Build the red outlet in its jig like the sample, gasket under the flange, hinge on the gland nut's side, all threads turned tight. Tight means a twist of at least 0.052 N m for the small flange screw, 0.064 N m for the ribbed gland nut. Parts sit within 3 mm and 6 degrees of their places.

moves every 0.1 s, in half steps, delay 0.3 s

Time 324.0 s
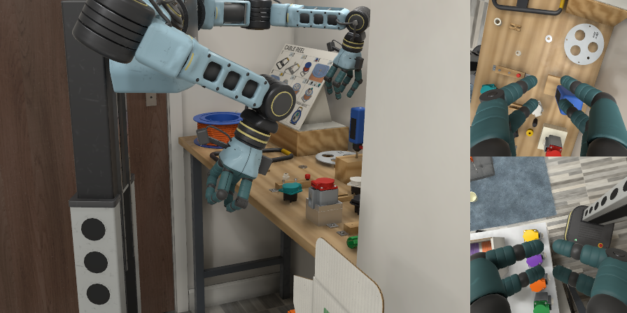C517 R492601492457590492482500598008t519487609i519512609m481513609r481487609e457518460 L577581683484595525584499555029t519523631i519477631m481477631r481522631e515525695

L445512503515576504500e453494535
L444516504517576503500e446494536
L444518504516576501500
L444522504515576499500
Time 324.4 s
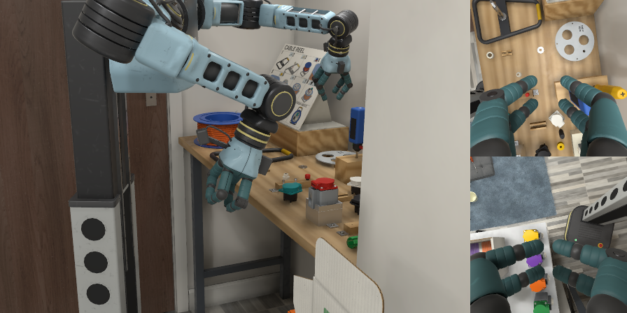C517 R492601493457590492482500598008t519487609i519512609m481513609r481487609e457518460 L570583683494592538599499517029t519523631i519477631m481477631r481522631e508524701

L444524504514576497500
L444528504513574495500
L445530506512574494500
L445534506513576491500
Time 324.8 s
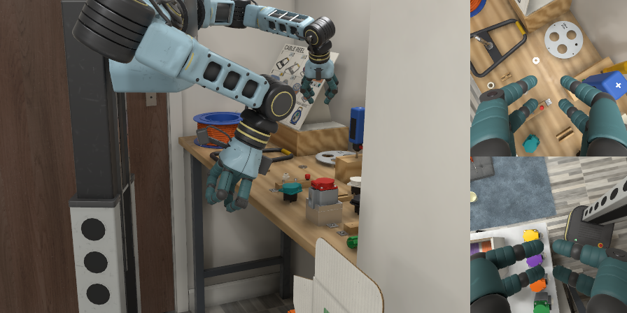C517 R492601492457590492482500598008t519487609i519512609m481513609r481487609e457518460 L562585684511589545597499476030t519523631i519477631m481477631r481522631e499524707

L445536506513576491500
L446540505512576489500
L448542504510576488500
L451546505509576487500e383480508
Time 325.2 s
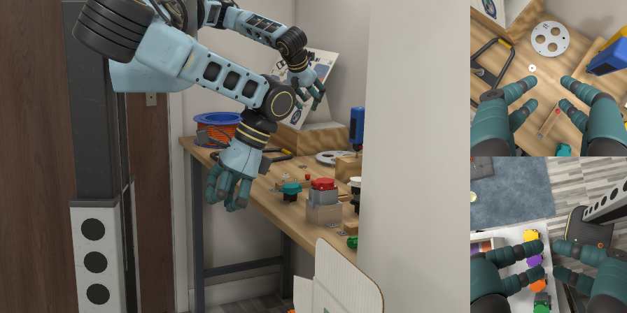C517 R492601493457590492482500598008t519487609i519512609m481513609r481487609e457518460 L554590685532585543580499440030t519523631i519477631m481477631r481523631e485524712

Re500504500 L453546508507574487500e383482499
Re502502499 L458540515506564490500e377514488
L466534508504552491500e376550477
L476532501500540491500e388574469
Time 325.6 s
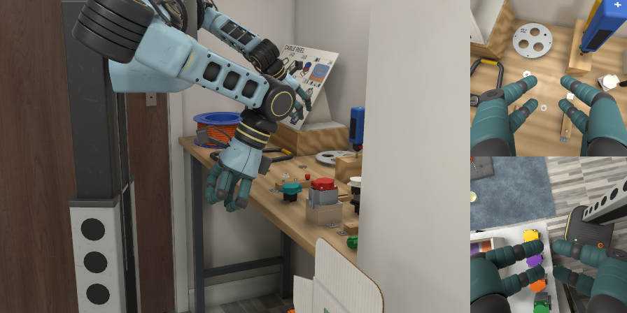C517 R492601493457590492482500598008t519487609i519512609m481513609r481487609e457518460 L547597686552580530550500414030t519523631i519477631m481477631r481523631e468522715

L483532493498536492500e411564471
L483536493498538492500e432536476
L479546499499550489500e453508481
L475558504500562487500e476486492
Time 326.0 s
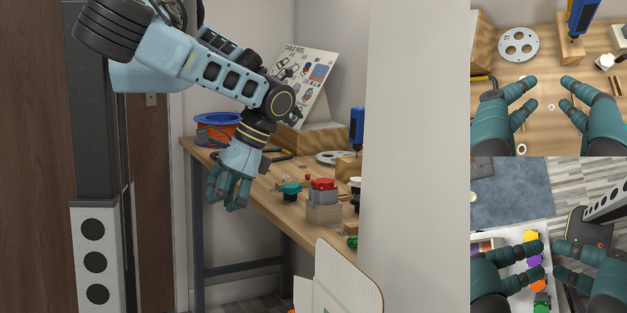C517 R491601493457590492482500598008t519487609i519512609m481513609r481487609e457518460 L543602687563576516525501403030t519523631i519477631m481477631r481523631e450526713

L472570507499572485500e502476504
L471576508497576486500e531476513
L475580508495576485500e571476525
L482580509494574483500
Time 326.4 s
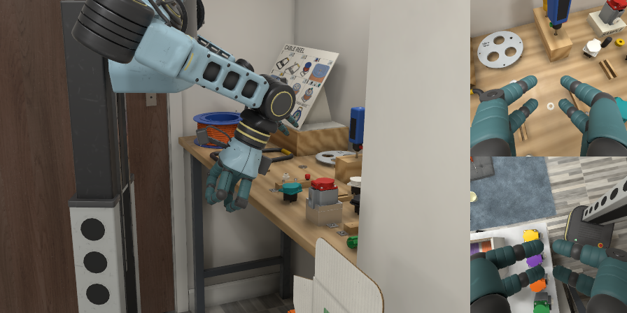C517 R492601492457590492482500598008t519487609i519512609m481513609r481487609e457518460 L540609686569573499498500400030t519523631i519477631m481477631r481523631e441530709

L488580508495570485500
L492572506494562488500
L496556504495548491500
L496538502496534493500
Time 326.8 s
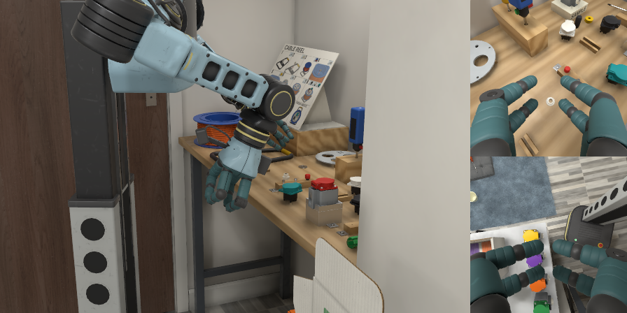C517 R491601493457590492482500598008t519487609i519512609m481513609r481487609e457518460 L537620687569567473464500407030t519523631i519477631m481477631r481523631e449527712

hold
hold
hold
hold
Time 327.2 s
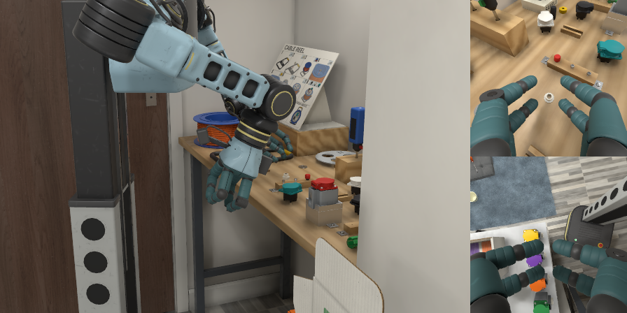C517 R492601493457590492482500598008t519487609i519512609m481513609r481487609e457518460 L536630687561563452438500421030t519523631i519477631m481477631r481523631e468527715

hold
hold
hold
L504504496
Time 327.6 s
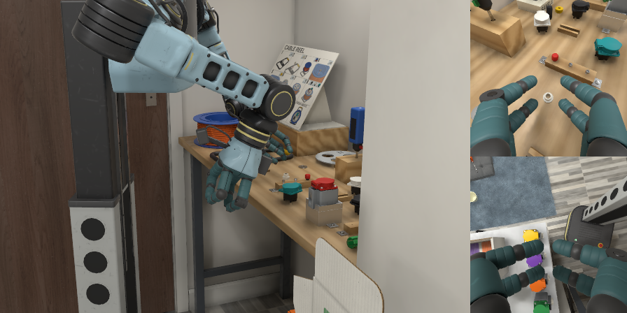C517 R492601493457590492482500598008t519487609i519512609m481513609r481487609e457518460 L536631687560562449435500424030t519523631i519477631m481477631r481523631e471527715

L511512490
L519524484
L525536478
L523544479e563530484
L517546485500500500500e550536484
L508540489e531534486
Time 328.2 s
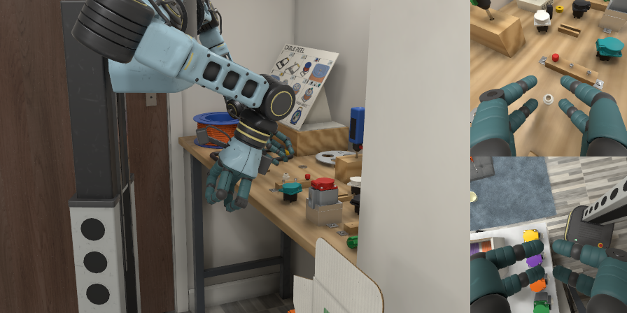C517 R491601493457590492482500598008t519487609i519512609m481513609r481487609e457518460 L537633686560562449435500424030t519523631i519477631m481477631r481523631e475528714

L502530495
hold
hold
hold
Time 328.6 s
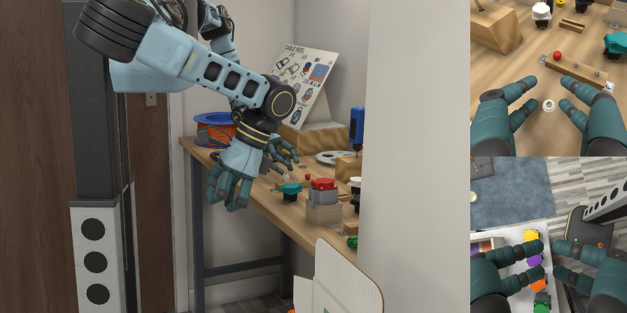C517 R492601493457590492482500598008t519487609i519512609m481513609r481487609e457518460 L540639683560562449435500424030t519523631i519477631m481477631r481523631e484533712

Lt500495500i500505500m500504500r500495500
L497500499
Lt500495500i500505500m500504500r500495500
Lt500495500i500505500m500504500r500495500
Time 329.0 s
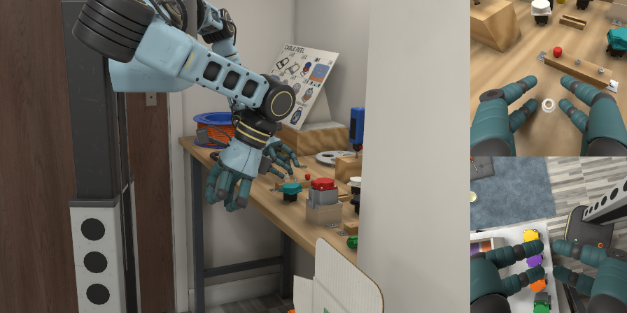C517 R492601493457590492482500598008t519487609i519512609m481513609r481487609e457518460 L540642683560562449435500424030t519523631i519477631m481477631r481523631e485535711

Lt500496500i500505500m500504500r500496500
Lm500504500
Lt500498499i500503499m500502499r500497499
Lt500495498i500507497m500507498r500492497
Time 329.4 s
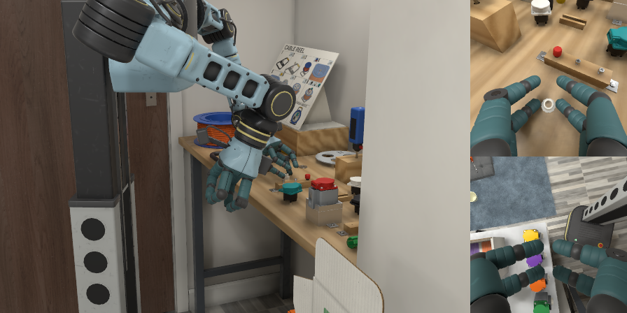C517 R492601493457590492482500598008t519487609i519512609m481513609r481487609e457518460 L540642683560562449435500424019t519517631i519482631m481481631r481517631e485535711

Lt500499500i500501500m500502500r500499500
Lt500501501i500499501
Lm500501501r500501501
hold
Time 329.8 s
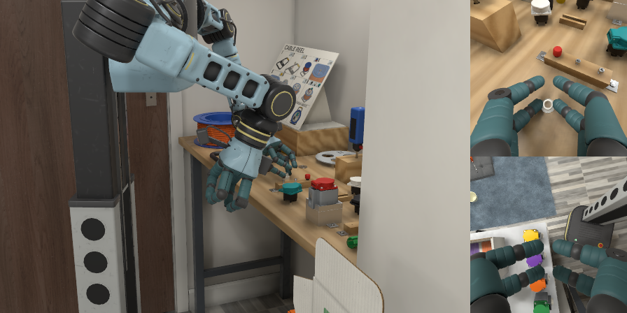C517 R492601493457590492482500598008t519487609i519512609m481513609r481487609e458518460 L540642683560562449435500424008t519512630i519488630m481485630r481513630e485535711

hold
Lm500502500
hold
hold
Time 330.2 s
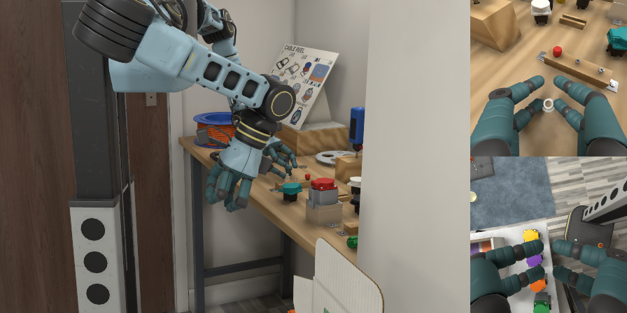C517 R492601493457590492482500598008t519487609i519512609m481513609r481487609e458518460 L540642683560562449435500424011t519514631i519486631m481485631r481515631e485535711

Rt500498503i500502503m500502503r500498503
Rt500488514i500513514m500513514r500488514
Rt500470522i500533522m500532522r500468522
Rt500457519i500546519m500546519r500454519 Lr500499499
Rt500461509i500542510m500541510r500458510
Rt500477502i500525503m500525503r500475503 Lr500498499
Rt500488499i500514499m500514499r500486499 Lm500501499
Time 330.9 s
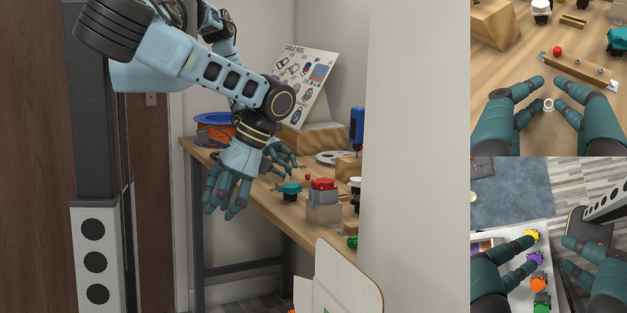C517 R492601493457590492482500598045t519468627i519530626m481530626r481470626e458518460 L540642683560562449435500424011t519514631i519486631m481486632r481515632e485535711

hold
Ri500503499
hold
L498496501
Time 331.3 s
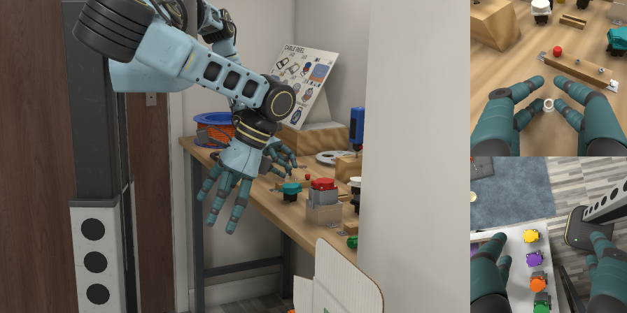C517 R492601493457590492482500598110t519437632i519563632m481562632r481437632e458518460 L540642683560562449435500424011t519514631i519486631m481486631r481515631e485535711

L498488501r500498500e485494505
L497470499e468484512
L497446499e446468518
R500498504501504502500t500512500i500488500m500488500r500512500 L499422494496500502500m500502500
R505496511500510504500 L498404483494498505500r500498499
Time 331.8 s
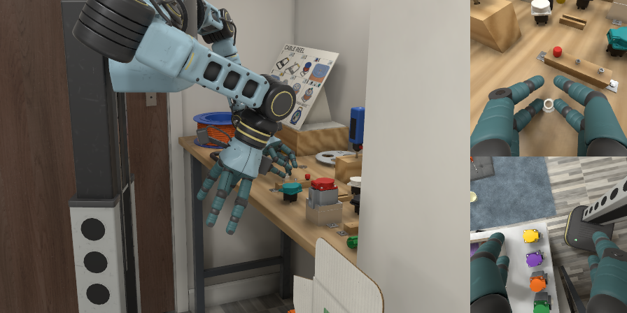C517 R492601493457590492482500598111t519434631i519566631m481566631r481434631e457518460 L540642683560562449435500424011t519514631i519486631m481486631r481515631e485534711

R514494522499522512500t500511500i500489500m500488500r500511500 L500398464487496509500
R525490537498536519500t500510499i500490499m500489499r500510499 L500404442477492516500m500502499
R534488550500548527500t500511500i500490500m500489500r500511500 L501416421469490523500r500498499
R542486562503558532500t500511500i500490500m500489500r500511500 L501430405464488527500
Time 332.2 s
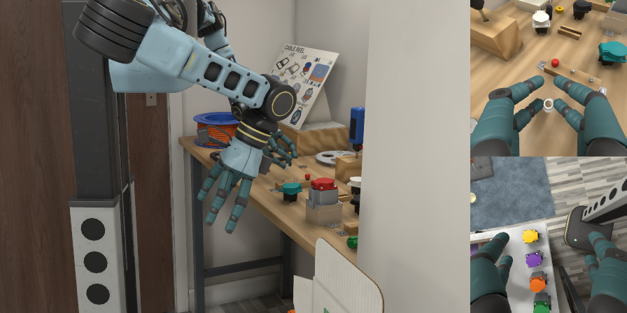C517 R492601493456590493484500599098t519443632i519558632m481558632r481441632e458518460 L540632682559562449436498424011t519514631i519486631m481486631r481514631e475528714

R546486569505562536500t500512500i500489500m500488500r500511500 L500440394461488529500
R549484574507566537500t500512500i500489500m500488500r500511500 L499446388459486530500
R548486577511566535500t500512500i500489500m500488500r500511500e541540511 L498452385458486528500e527492500
R549486578514566533500t500512500i500489500m500488500r500512500e544540516 L497454383458486528500
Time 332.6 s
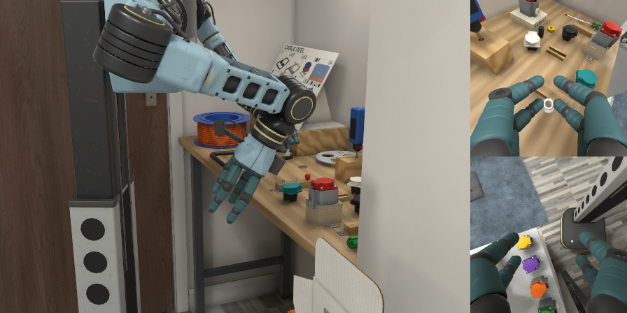C517 R496599500445584504506499600075t519455631i519547631m481546631r481453631e465527460 L540618672556561444441482422012t519514631i519486631m481486631r481514631e467523715

R549488578516566532500t500505500i500488500m500489500r500512500 L494458382457488526500
R550490580521566532500t500505500i500495500m500495500r500505500 L496462381457488526500
R550492582523568529500i500494500m500496500r500506500 L496466381456488524500
R550492582525568528500t500504499i500496499m500496499r500504499 L497468378456486524500
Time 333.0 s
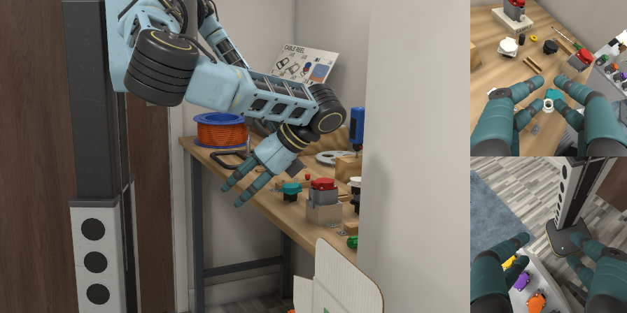C517 R504597512436571528540500592049t519470631i519535632m481533631r481465631e474535462 L541610654551556435451457424012t519514631i519486631m481486631r481514631e470521715

R550494580528568524500t500506499i500490498m500490498r500510498 L497472378456486524500
R548494581530568523500t500501500i500498500m500499500r500502500 L496474377455486523500
R548496581532568520500 L495478379455486523500
R546496582535568516500 L494480377453486522500
